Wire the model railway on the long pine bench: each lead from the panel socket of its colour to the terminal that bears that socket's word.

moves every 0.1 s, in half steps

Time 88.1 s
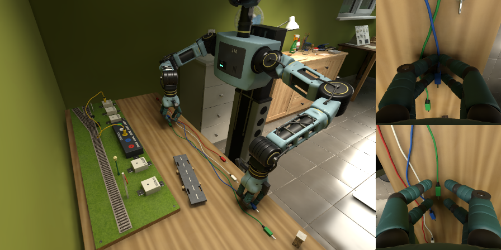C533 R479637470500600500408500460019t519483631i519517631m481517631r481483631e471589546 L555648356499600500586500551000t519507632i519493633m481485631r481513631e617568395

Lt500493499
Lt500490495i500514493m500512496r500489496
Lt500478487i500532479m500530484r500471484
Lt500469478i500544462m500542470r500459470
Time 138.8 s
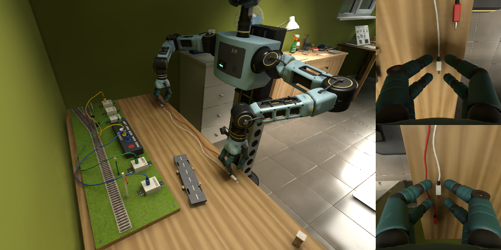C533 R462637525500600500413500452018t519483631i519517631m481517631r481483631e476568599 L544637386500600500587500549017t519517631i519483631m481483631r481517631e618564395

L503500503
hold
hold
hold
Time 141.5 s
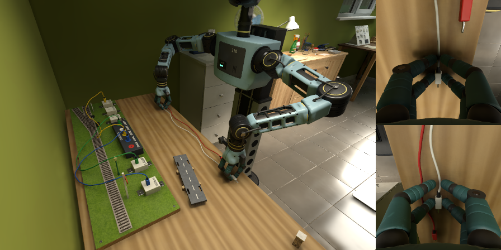C533 R462648524500600500412500452005t519489631i519511631m481513632r481487632e474571596 L544648386500600500586500551002t519510631i519491631m481487632r481513632e616569395

Rt500504500i500496500m500500499r500500499 Lt500495500i500505500
Rt500505500i500495500 Lt500495500i500504500
Rt500505500i500494500 Lt500495500i500505500
Rt500505500i500495500m500501500 Lt500494500i500506500
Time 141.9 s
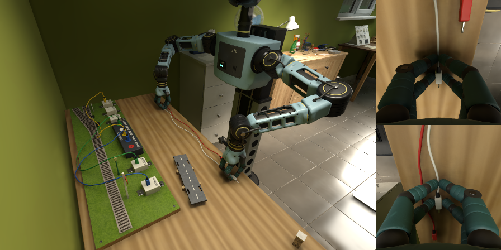C533 R462648524500600500412500452000t519494632i519508632m481514631r481487631e474571596 L544648386500600500586500551000t519506632i519493632m481487632r481514631e616569395

Rt500506499i500494499 Lt500493499i500507499
Rt500505499m500499500 Lt500491496i500513494m500512496r500489496
Rt500514493i500479489m500481492r500518492 Lt500479487i500531480m500530483r500470484
Rt500525484i500463474m500465479r500534479 Lt499469477i500543463m500542468r500458469
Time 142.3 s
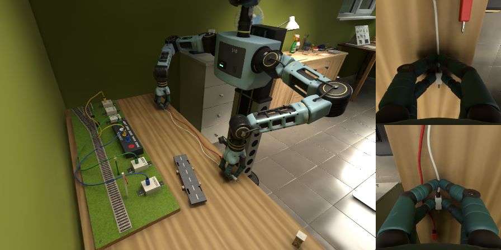C533 R462648524500600500412500452000t519496632i519507632m481512630r481489630e474571596 L544648386500600500586500551000t519504632i519494632m481490631r481512631e616569395

Rt500532475i500454458m500457466r500543466 Lt499468475i500545458m500544463r500456464
Rt500531476i500455459
Rt500530477
Li500544459
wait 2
R503480500 L500480503
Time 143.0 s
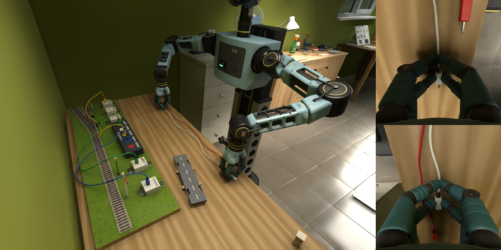C533 R462648524500600500412500452000t519497631i519506632m481511630r481490630e475571596 L544648386500600500586500551000t519503631i519494632m481490631r481511631e616569395

R503456500 L500454503499500501500
R504414498 L499412504495504512500t500469477
R504380496 L500380508491506525500
R507358495 L502358510492504542500
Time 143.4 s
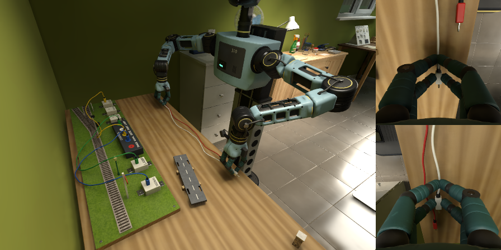C533 R463638523500600500412500452000t519497631i519506632m481511630r481490630e475568598 L544638387495600498587505550000t519503631i519494632m481490631r481511631e620562396

R507352495 L503352511499498555500e590374567
R507366495 L503368511507488565500e593384585
R505388494500500500500 L502388510515476570500
R502412494489502501500 L499412504521466572500
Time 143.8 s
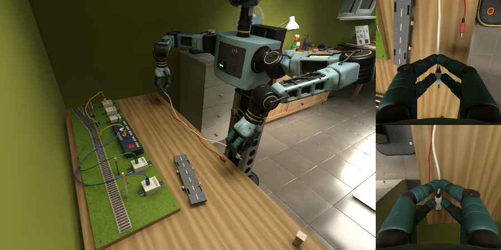C533 R463617522500600500412500452000t519497631i519506632m481511630r481490630e475563598 L543617388465594499579530553000t519503631i519494632m481490631r481511631e634543407

R500430494476504503500 L496430502524460572500
R494444495466508502500 L491444498525456571500
R487452494460510502500 L487452496525454568500
R480458490456514498500 L478458494525450565500
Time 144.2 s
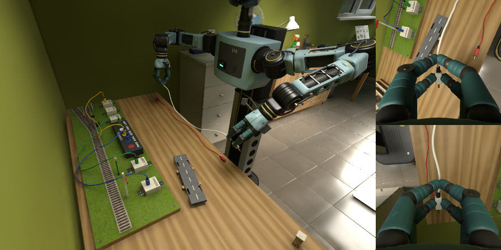C533 R463607521498599485411492456000t519497631i519506632m481511630r481490630e479561604 L541607389433575499551546573000t519503631i519494632m481490631r481511631e644540419

R469462483449518494500 L468464490522450562500
R456464477440522489500 L454466486519452554500
R443468471433524485500 L440468484511460545500
R430472464427526483500 L425472479505468537500
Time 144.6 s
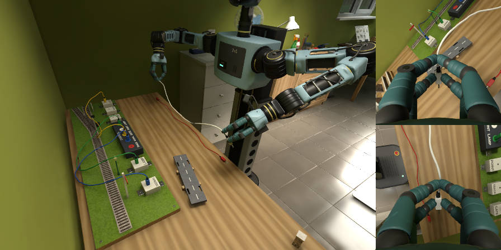C533 R457601517500590457406485469000t519497631i519506632m481511630r481490630e485560611 L535601386416552486515548587000t519503631i519494632m481490631r481511631e646542420

R418478459424528483500 L412476478500474533500
R407484454421530486500 L399482475502474534500
R399490451423534490500 L392488471508472539500e411520410
R395494447426540496500 L388494467517466544500
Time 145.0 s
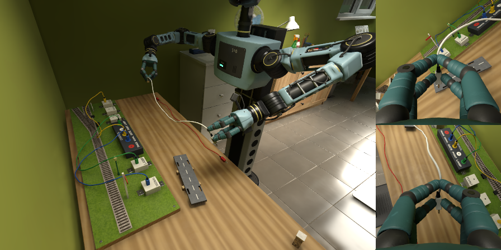C533 R444598509498566425402485489000t519497631i519507632m481511630r481490630e488561613 L520597382411537474494547588000t519503631i519494632m481490631r481511631e632536409

R395496444431548500500 L387496464526462550500
R399498445438552504500r500541467 L392498462534460552500
R404502449447554506500 L396500463541462556500
R406504449452558506500 L399500466543466554500
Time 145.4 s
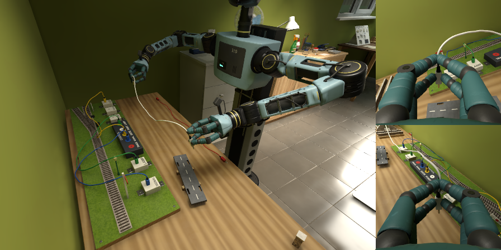C533 R427596500477537410403486519000t519497631i519507632m481511630r481490630e485565610 L502596376410518461466527590000t519503631i519494632m481490631r481511631e622556397

R409506449455560503500 L398500468538472550500
R413506447453562498500e456538442 L399500469525482538500
R415506445452564494500e453550429 L396502472511490526500
R413508441457568497500 L386504484501494517500
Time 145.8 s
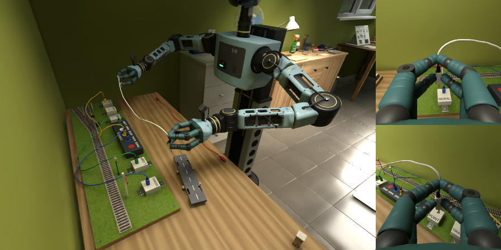C533 R412596491448515416414494551000t519497631i519507632m481511630r481490630e478570602 L486596370413506452452503588000t519503631i519494632m481490631r481511631e610581395

R414514437469570499500 L371506503496496510500
R426518439483566501500 L365508538497496506500
R443520447496556502500 L365510570499496501500
R465520458500542503500 L377510602500498497500
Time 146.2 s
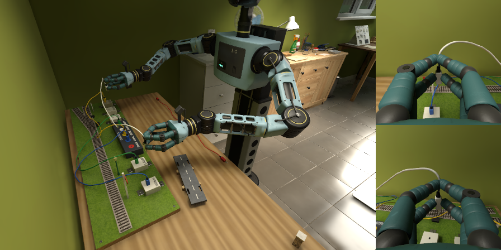C533 R398598483423504437437503577000t519497630i519507632m481511630r481490630e471577586 L467598372414502449449501586000t519503631i519494632m481490631r481511631e591595399

R484520467501528501500 L388510623501498496500e375540544
R497520476 L400508633502500494500
R506520481 L409510638504500493500
R512520484 L416512642505500491500
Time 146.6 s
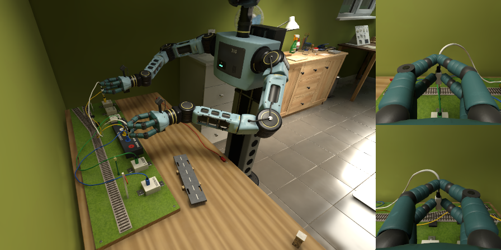C533 R395601479416504447447502584000t519497630i519507632m481511630r481490630e469580578 L450600391415505448448502585000t519503631i519494632m481490631r481511631e572601406

R516522488501502499500 L422516645505500491500
R518524489503502497500 L425520645506500490500
R518530489504502493500 L427526642506502490500e403506582
R516538491506502490500 L429534640506502490500e407500589
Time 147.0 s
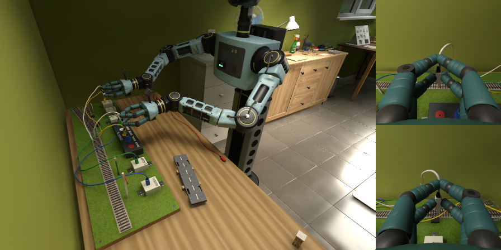C533 R397605477415506448448502585000t519497630i519507632m481511630r481490630e469582576 L438604414415511448448502585000t519503631i519494632m481490631r481511631e557604418

R516546491508502488500 L431542637506502490500e413496594
R516554491508502491500 L436550625e425494596
R515560492507502493500 L444556611504502493500
R512558495 L457556587
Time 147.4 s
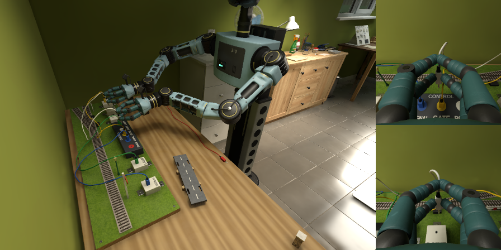C533 R399613476415513449449502586000t519497630i519507632m481511630r481490630e469584573 L427611434416516449448502586000t519503631i519494632m481490631r481511631e544604433

R511554494 L469552568
R510546495503500497500 L479546548
R508536497 L486538533
R507524498 L494524519
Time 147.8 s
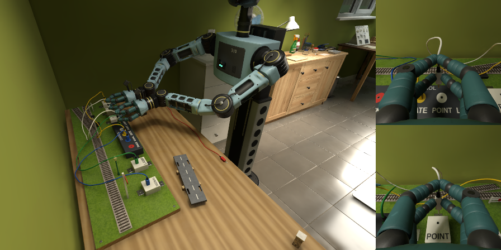C533 R400622475415515449449502586000t519497630i519507632m481511630r481490630e470587571 L422619443416517449449502586000t519503631i519494632m481490631r481511631e540603443

L499512510
hold
hold
hold
hold
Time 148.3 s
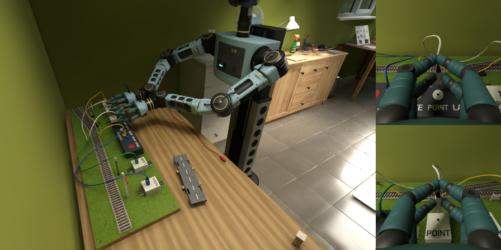C533 R401623475415515449449502586000t519498630i519507632m481511630r481490630e470588571 L422621445416517449449502586000t519503631i519494632m481490631r481511631e539603444

hold
L504498498
R503496500
L505498497
hold
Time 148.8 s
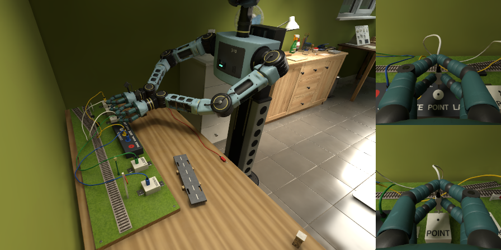C533 R401623475415515449449502586000t519498630i519507632m481511630r481490630e470588571 L422621444416518449449502586000t519503631i519494632m481490631r481511631e539603444

hold
hold
hold
Lm500543464
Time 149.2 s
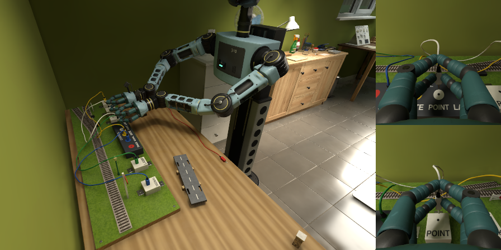C533 R401623475415515449449502586000t519498630i519507632m481511630r481490630e470588571 L422621444416518449449502586000t519503631i519494632m481490631r481511631e539603444

hold
hold
R507512498499500501500e500502492 L504512501499500504500
R510524498 L506526502496500507500
R508532497 L506534502
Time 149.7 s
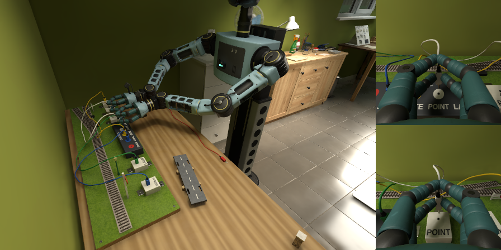C533 R401625475415515449449502586000t519498630i519507632m481511630r481490630e470588570 L422622444415516449449502586000t519503631i519494632m481490631r481511631e540603445

R507532498 L506534500
R504526498 L506528500
R504520501 L506522500
R504512501 L504514501
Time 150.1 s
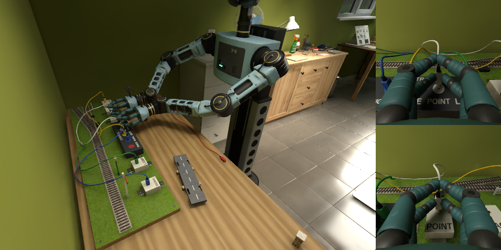C533 R401629475415515449449502586000t519498630i519507632m481511630r481490630e471590569 L422627445415514449449502586000t519503631i519494632m481490631r481511631e540604446

hold
hold
hold
hold
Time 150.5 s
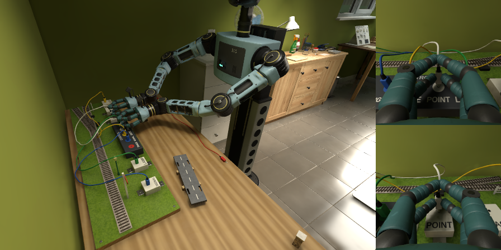C533 R402630475415514449449502586000t519498630i519507632m481511630r481490630e471590569 L422628445415514449449502586000t519503631i519494632m481490631r481511631e540604447

R506508500 L506508500
R507516501 L507516501
R509522502 L509522502
R509526502 L507526501
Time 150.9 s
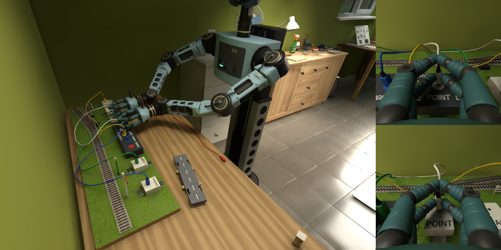C533 R402631475415514449449502586000t519498630i519507632m481511630r481490630e471591568 L423629445415513449449502586000t519503631i519494632m481490631r481511631e540604447

R507528501 L504528501
R503530500 L501528499
hold
R501520499 Lr500457465
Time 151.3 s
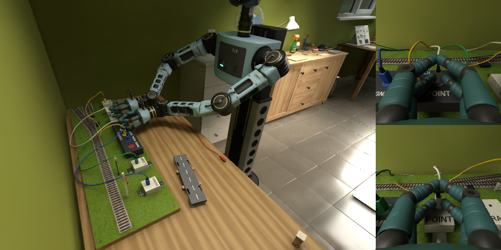C533 R403633475415513449449502586000t519498630i519507632m481511630r481490630e472592568 L424631445415512449449502586000t519503631i519494632m481490631r481511631e539604449

L500520497
hold
hold
R503506500 L501504499
R504494501 L503492500e505502483
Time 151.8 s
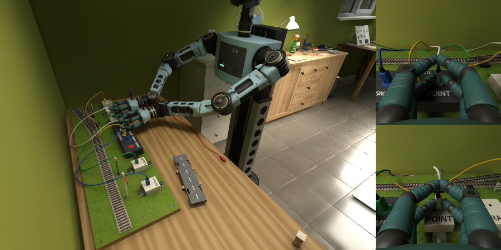C533 R403633475415513449449502586000t519498630i519507632m481511630r481490630e472593567 L424631445415512449449502586000t519503631i519494632m481490631r481511631e539604449

R506492500 L503490500
hold
R506496500t500529478 L504494501
R506498500 L504498501
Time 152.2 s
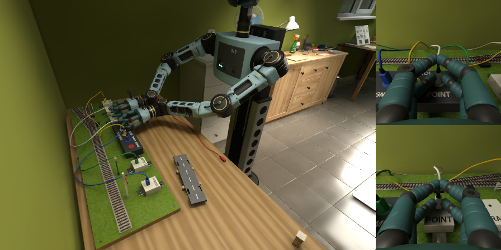C533 R402632475415514449449502586000t519498630i519507632m481511630r481490630e472592569 L423631445415514449449502586000t519503631i519494632m481490631r481511631e540605447

hold
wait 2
R506500500i500456460m500459467 L506500503t499470477i500544459
R507502501t500520486i500465473m500467478r500532478 Lt499479485i500535473m500534476r500466477
Rt500501497i500489492m500487494r500512494 L506502503t500498496i500511492m500513493r500487493
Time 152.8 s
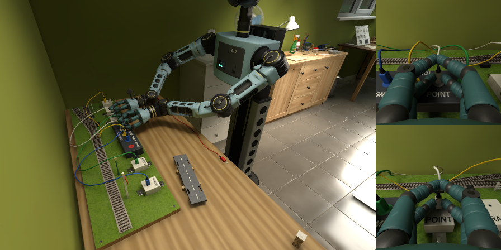C533 R402632475415514449449502586000t519497630i519507632m481511630r481490630e472592569 L423631445415514449449502586000t519503631i519494632m481490631r481511631e540605447

R509502502t500487500i500508498m500504500r500495500 L509500502t500512500i500491499m500495500r500504500
R510500504t500486501i500512500m500506501r500493501 L510500504t500514501i500489499m500493500r500506500
R512498505t500487502i500513501m500506501r500493501 L513498504i500489501m500493500r500506501
R517492507t500495501i500508501r500496501 L517494507t500505501
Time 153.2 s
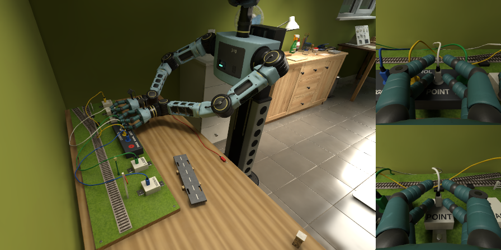C533 R403633476415514449449502586016t519483631i519515631m481516631r481484631e472592570 L424631446415514449449502586014t519516631i519486631m481484631r481516631e541605446

R526486513i500502500m500502500r500499500 L525488511499502501500t500501500m500499500r500501500
R538476523501494501500t500501500 L538478520498512506500i500499500
R548466530506484502500m500499500e498468557 L550466525496524510500
R547458531510472504500 L554458524492540515500
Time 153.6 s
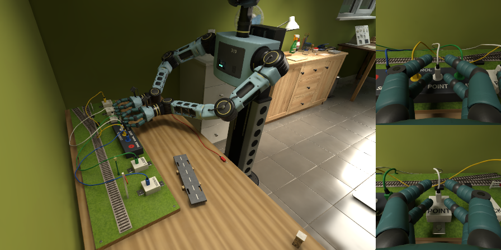C533 R408630479416515447447501585019t519483631i519518631m481518631r481483631e472590575 L429628449413512453453502588018t519517631i519483631m481482631r481517631e545609442

R541454526516462506500 L548456518487556518500e565506394
R532454521519454509500 L539456513481566515500e561486386
R524454518522450511500 L532458510477570511500e554470388
R522454520525448511500 L533458505474572509500e552458394
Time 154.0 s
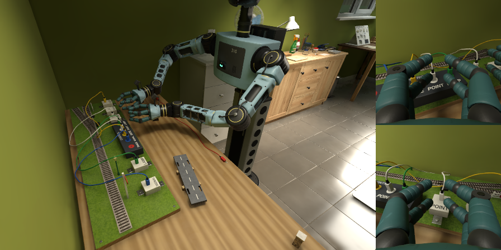C533 R414623482429518432430492571019t519483631i519518631m481517631r481483631e472582586 L435621452402502481482507598018t519517631i519483631m481483631r481517631e555608425

R523452526526446513500 L540458498472572504500
R528454535531444514500 L556458488472572499500
R532458548535444515500 L575462479473570492500
R538464563538444515500 L597468466482564487500
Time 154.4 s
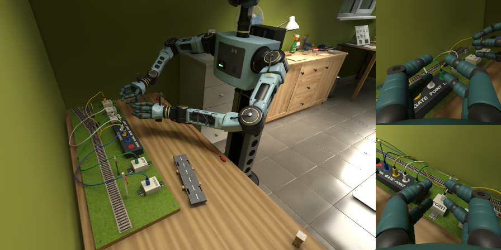C533 R418617486449525418414477546019t519483631i519518631m481517631r481483631e475573596 L442615452402501519518521596018t519517631i519483631m481483631r481517631e564600409

R543468575538444512500 L615474458493556483500
R547474585537448509500 L629480452495550482500
R549480589536452508500 L636484447489546482500
R549486589537458506500 L637488445473544479500
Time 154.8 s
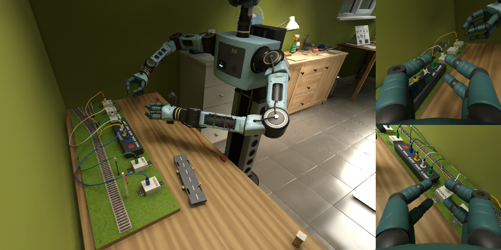C533 R425613498471540413407466515019t519483631i519518631m481517631r481483631e482567607 L460612445411511545546522586018t519517631i519483631m481483631r481517631e583597401

R546490587537464504500 L637492445460542475500
R545496585538470502500 L634496446450540469500
R545498585540476503500 L631498446446534465500
R543500587543480503500 L631500446442528459500
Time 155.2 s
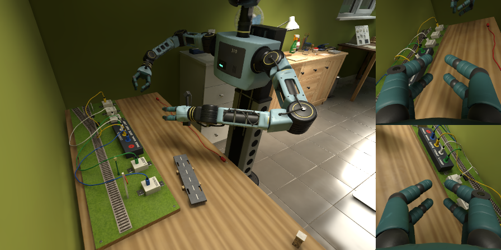C533 R433612511485556418407463492019t519483631i519518631m481517631r481483631e489563614 L481611437425535557566532568018t519517631i519483631m481483631r481517631e598585394

R545502588544484505500 L633502444441520455500
R545506588547486504500 L633506444441514452500
R545510585551488506500 L630510444440506450500
R544514582555490504500 L627516445440500450500
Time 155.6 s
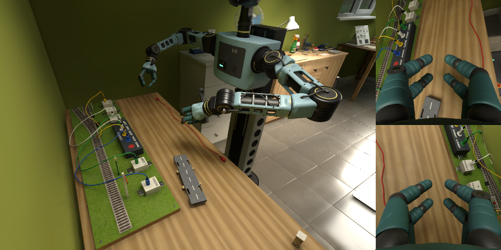C533 R440614525489573433410465476019t519483631i519518631m481517631r481483631e496560619 L501613429442567547580534550018t519517631i519483631m481483631r481517631e609571392

R541520580560492505500 L623522446440494447500
R540528578563492505500 L622530448444488445500
R538536577565492502500 L617538449447484442500
R537552573568490499500 L612552452453482439500
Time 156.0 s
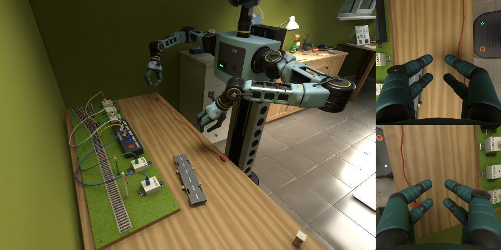C533 R447618537490590458412473461019t519483631i519518631m481517631r481483631e499559620 L521618421463590521586525545018t519517631i519483631m481483631r481517631e616564394

R533566565570488493500 L602568454460480437500
R526590552564488488500 L584590463473480441500
R519602539556490485500 L563604471483482450500
R511584526538494488500 L540584482491486465500
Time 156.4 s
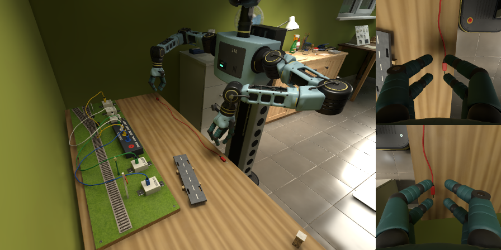C533 R452631547497600491414493450019t519483631i519518631m481517631r481483631e492562616 L535630414491600502586506550018t519517631i519483631m481483631r481517631e613567393

L522552490
R506520508
hold
R503500503501500501500 L504500501499500499500
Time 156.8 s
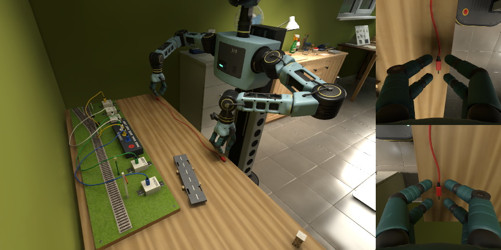C533 R453637549500600499414500448019t519483631i519518631m481517631r481483631e489564614 L538637413500600500585500553018t519517631i519483631m481483631r481517631e611570393

hold
L500500500
R500502500 L500504500
R500520500 L500522500
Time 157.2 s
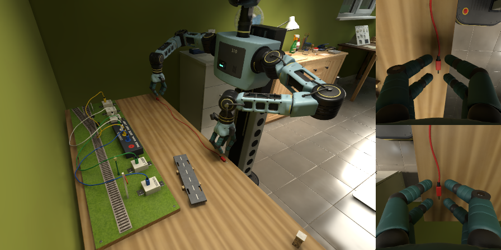C533 R452637549500600500414500448019t519483631i519518631m481517631r481483631e489564614 L538637413500600500585500553018t519517631i519483631m481483631r481517631e611571393

R499540501500498500500 L500542503e489506498
R499550501 L500550503e487512499
R500550500 L501548501
R501542501 L501542501
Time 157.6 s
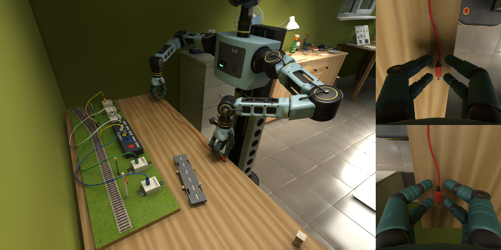C533 R452644549500600500415500448019t519483631i519518631m481517631r481483631e488565612 L537644413500600500585500553018t519517631i519483631m481483631r481517631e609572393

R501534501 L501536501
R503524500 L501524501
hold
hold
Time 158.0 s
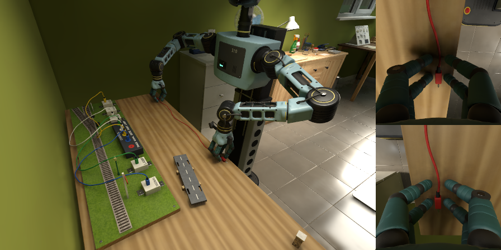C533 R452648549500600500415500448019t519483631i519518631m481517631r481483631e487566611 L537648413500600500585500553018t519517631i519483631m481483631r481517631e609574393

R501500501
Rm500501500
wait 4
R500502503 L501500501
hold
hold
Rm500501500
L499500501
hold
hold
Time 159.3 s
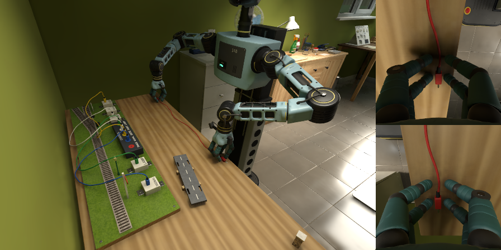C533 R452648549500600500415500448018t519483631i519518631m481517631r481483631e487566611 L537648413500600500585500553018t519517631i519483631m481483631r481517631e608574393

R500500500t500505500i500495500m500496500r500504500 Lt500495500i500505500m500505500r500495500
L501500501
Rt500505500m500495500r500504500 Lt500495500i500505500m500505500r500495500
Rt500505500i500495500m500495500r500505500 Lt500495500i500505500m500505500r500495500
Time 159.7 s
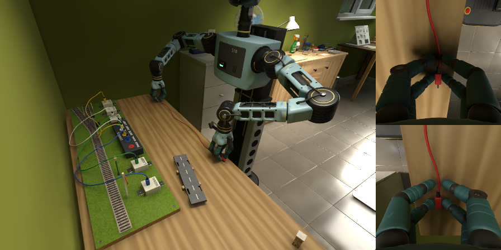C533 R452648549500600500415500448009t519488631i519513631m481513631r481486631e487566611 L537648413500600500585500553008t519512631i519488631m481487631r481513631e608574393

R503500500t500505500m500495500 Lt500495500i500505500m500501500r500499500
Rt500505500i500495500m500500499r500499500 Lt500495500i500505500
Rt500505500i500495500m500500499r500499500 Lt500495500i500505500m500500499r500500499
Rt500505500i500495500 Lt500495500i500505500
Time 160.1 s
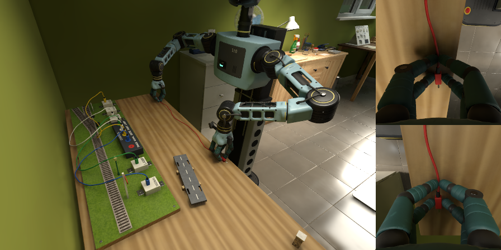C533 R452648549500600500415500448000t519493631i519509631m481513631r481486631e487566611 L537648413500600500585500553000t519507632i519492632m481486631r481513631e608574393

Rt500506500i500495500 Lt500494500i500506500
Rt500506499i500494499m500501500 Lt500493499i500507499
Ri500493499 Lt500495499i500506499
Ri500492499 Lt500485492i500522488m500519492r500481492
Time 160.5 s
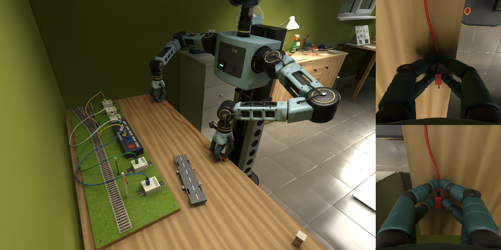C533 R452648549500600500415500448000t519494633i519508633m481514631r481486631e487566612 L537648413500600500585500553000t519506633i519492633m481487631r481513631e609574393

R500504500t500509496i500488495m500492498r500509497 Lt500474483i500537473m500535479r500465479
Rt500521488i500471482m500474487r500527486 Lt500467475i500546458m500543466r500457466
Rt500532478i500458465m500461472r500540471 L503502500501500499500i500545459
Rt500534474i500455459m500458467r500542466
